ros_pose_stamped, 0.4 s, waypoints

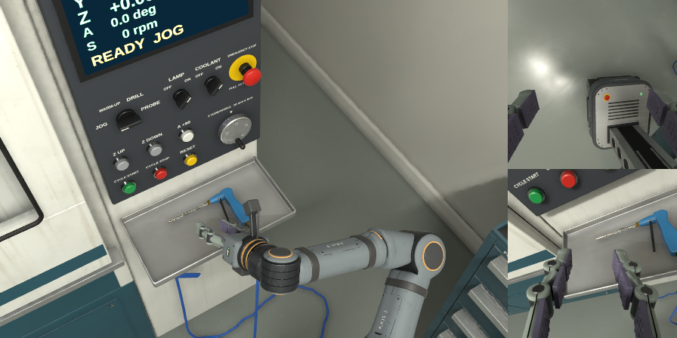R 432 -443 1043, 70 -51 -50, -71 -56 -42, 44. L 395 345 908, 23 -21 -95, 0 -98 22, 106. Camera 198 118 2060, 15 -58 -80, -97 -25 0
right_pose: {position: {x: 0.4316, y: -0.4433, z: 1.0434}, orientation: {x: 0.729, y: -0.467, z: 0.500, w: 0.030}}
right_gripper: {position: 0.0436}
left_pose: {position: {x: 0.3948, y: 0.3449, z: 0.9081}, orientation: {x: 0.987, y: 0.013, z: 0.114, w: 0.110}}
left_gripper: {position: 0.1060}

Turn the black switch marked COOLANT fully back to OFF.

right_pose: {position: {x: 0.4200, y: -0.5348, z: 1.1789}, orientation: {x: 0.597, y: -0.529, z: 0.603, w: 0.021}}
left_pose: {position: {x: 0.3949, y: 0.3445, z: 0.9086}, orientation: {x: 0.987, y: 0.013, z: 0.115, w: 0.110}}
